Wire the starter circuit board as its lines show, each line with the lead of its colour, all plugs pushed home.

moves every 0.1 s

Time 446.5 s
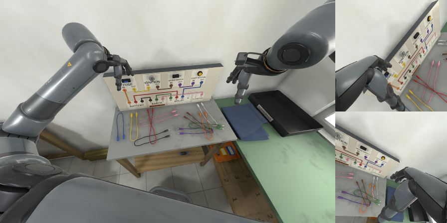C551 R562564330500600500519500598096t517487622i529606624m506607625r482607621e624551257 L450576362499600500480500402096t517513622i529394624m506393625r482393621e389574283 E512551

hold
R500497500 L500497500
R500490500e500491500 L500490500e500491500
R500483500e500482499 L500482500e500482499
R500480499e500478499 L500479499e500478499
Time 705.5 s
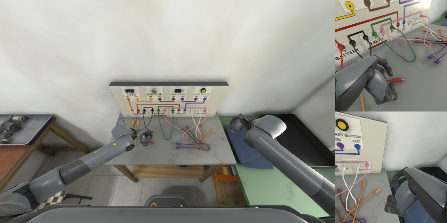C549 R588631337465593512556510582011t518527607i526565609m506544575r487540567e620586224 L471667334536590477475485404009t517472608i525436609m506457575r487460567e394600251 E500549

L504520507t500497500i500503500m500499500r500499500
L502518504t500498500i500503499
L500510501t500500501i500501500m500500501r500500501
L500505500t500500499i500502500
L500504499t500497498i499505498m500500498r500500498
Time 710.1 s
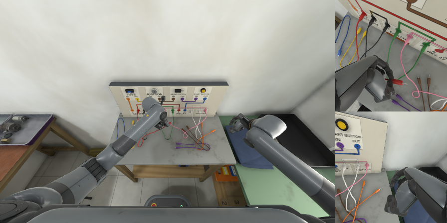C549 R588631337465593512556510582011t518527607i526565609m506544575r487540567e620586224 L501647350572568484562428470000t515462607i524448609m506455563r486457557e434612274 E500549

L521494510489473490500e513498507
L521494511490473489500e506496507
L521494511491473488500e504497505
L522494511492473487500t503492496i499508495e505500501
L522494512493473487500t503493497i499507496e511504496
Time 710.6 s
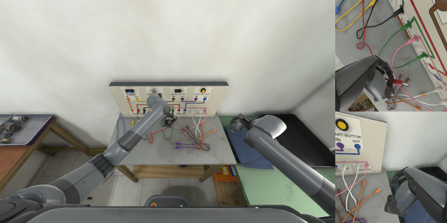C549 R588631337465593512556510582011t518527607i526565609m506544575r487540567e620586224 L513643358586550515548413515000t515462607i524448609m506455563r486457557e439611277 E500549

L522496514495472486500t503496498i500505497e518507491
L523505517496472485500t503495498
L522515519497474486500t503496499i500504498m500501501r500501501
L518522520499480489500m500501503r500501502
L513526520500486493500m500501504r500501503
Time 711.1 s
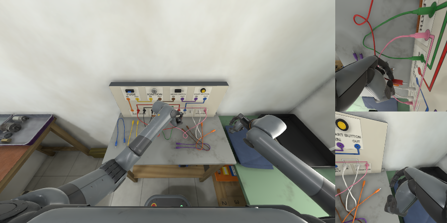C549 R588631337465593512556510582011t518527607i526565609m506544575r487540567e620586224 L525647369580530552512407536000t516462608i524448609m506456564r487458558e451614273 E500549

L507523517500493497500r500501503
L503517512500498499500m500500503
L501509507r500501502
Lt502495498i499505497
Lt502494497m500500499r500500499
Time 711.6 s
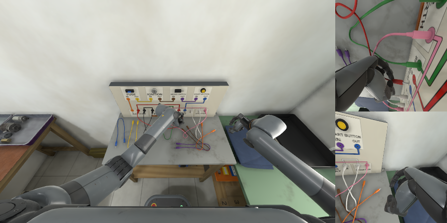C549 R588631337465593512556510582011t518527607i526565609m506544575r487540567e620586224 L527655375577528557506407537000t516462608i524448609m506456569r487459561e455612275 E500549

Lt502496498m500500498r500499498
L500500500500499500500m500500497
L499500504495498496500r500499498
L499500507490497493500e498492514
L500500507490497494500e495491516
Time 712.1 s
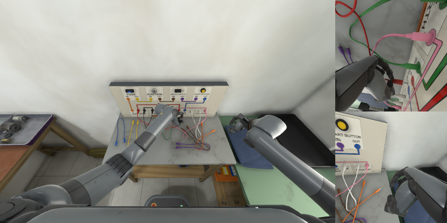C549 R588631337465593512556510582011t518527607i526565609m506544575r487540567e620586224 L527655376577528557500410544000t515463608i524448609m506456566r487458558e455610278 E500549

L499500505493498496500e496493511
L499500504496499497500e498495507
L498500503e499496504
L498498502
L497498502m500499500
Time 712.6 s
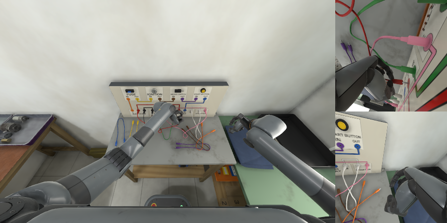C549 R588631337465593512556510582011t518527607i526565609m506544575r487540567e620586224 L526655378577528557495413550000t515463608i524448609m506456565r487458558e454608282 E500549

L496499502
L495499501501499500500
L494498501
L493497502501499500500t503495498
L492497503t503494497i500506496
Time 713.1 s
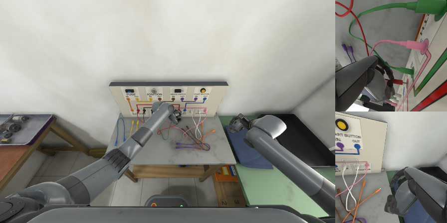C549 R588631337465593512556510582011t518527607i526565609m506544575r487540567e620586224 L524654379577528558495413549000t515463608i524448609m506455565r487458558e452609281 E500549

L493498504500498500500t503493497
L495499503i499508496
L498499502t503492496i499508495
hold
Lt504490495i499509495m500500499
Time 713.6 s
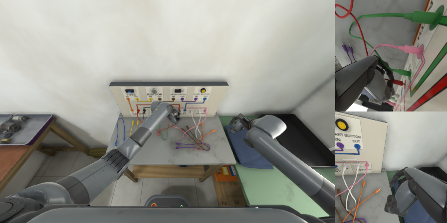C549 R588631337465593512556510582011t518527607i526565609m506544575r487540567e620586224 L522653379576528559494413549000t515462608i524448609m506455565r487458558e451609281 E500549

Li499510494r500500499
L500499503
L500499506
R500500500 L500499511501500500500
L500499514
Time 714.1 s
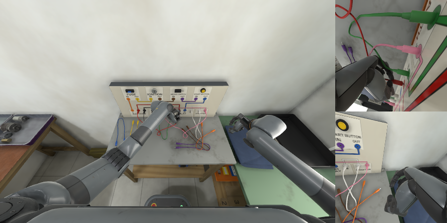C549 R588631338465593512556510582011t518527607i526565609m506544575r487540567e620586224 L522653381576528559494413549000t514462608i524448609m506455565r487458557e452608283 E500549

L500498514
L500498514
L500498513
hold
hold
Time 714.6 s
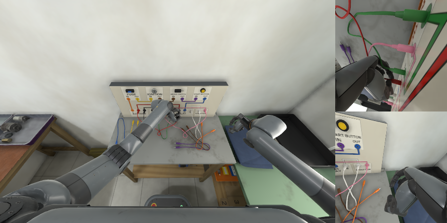C549 R588631338465593512556510582011t518527607i526565609m506544575r487540567e620586225 L522653383576528559494413549000t513460606i525446610m506455565r487458557e453606285 E500549

hold
L499499506m500500499r500499499
L499499503t505497499i499507495m500500501r500500501
L500499502t504505501i500498498m500501505r500501505
Lt504512501i501490498m500501508r500503508
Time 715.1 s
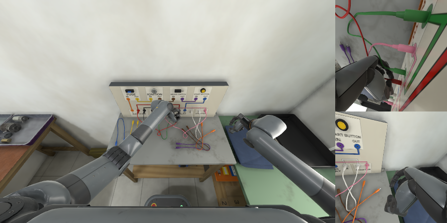C549 R588631337465593512556510582011t518527607i526565609m506544575r487540567e620586224 L522653382576528559494413549000t513460606i525445610m506456566r487458558e453607283 E500549

L499500502t504513502i501489499m500500507r500502508
Lt504513502i501490500m500499508r500501506
Lt502505501i501493500m500499507
L500500499t500501500r500500501
L500498495500502501500i500498500
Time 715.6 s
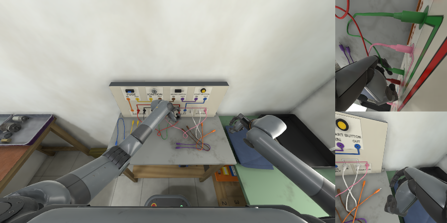C549 R588631337465593512556510582011t518527607i526565609m506544575r487540567e620586224 L522653382576528559494413548013t518473608i526432608m506456577r487460567e453607283 E500549

L499497490500505502500m500500501
L497495485500508504500i500501501
L496493481501510505500i500502501m500500499
L494489474501514506500i500503500
L492486466501518508500m500500498
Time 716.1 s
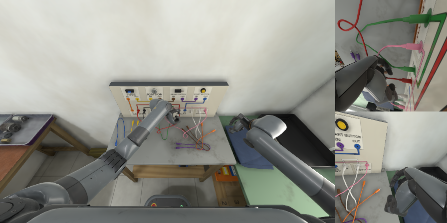C549 R588631337465593512556510582011t518527607i526565609m506544575r487540567e620586224 L520650373582534546509412548013t517473608i526433609m506456577r487460567e448609280 E500549

L491483462502522510500i500502500e478503496
L490483461503525511500i500501500e477500500
L488483467504527511500m500500499e480495504
L485485476505528511500
L483488484505528511500
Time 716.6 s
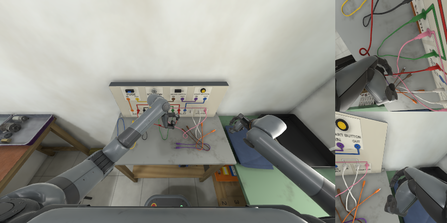C549 R588631337465593512556510582011t518527607i526565609m506544575r487540567e620586224 L514641353586550509546416528011t517473608i526435609m506456575r487460567e437609280 E500549

L480492491506528511500
L476496498507528511500m500501499
L471499502508528510500
L465501505508528509500
L460503507509528508500m500500501
